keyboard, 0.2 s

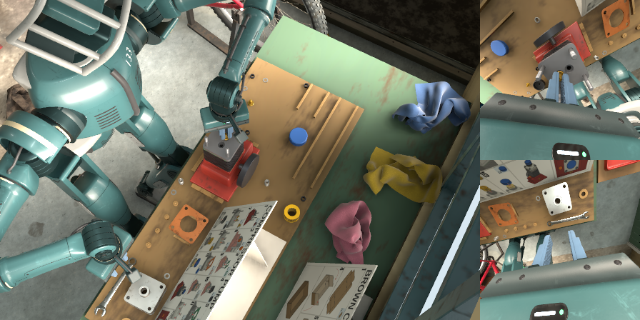R -295 1479 390, -1 100 1, -50 0 -87, 32. L -47 1486 731, 0 100 0, -97 0 -26, 6. Base. Camera 1696, -1 91 40, 100 1 0

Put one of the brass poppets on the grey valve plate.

L> f8 x6
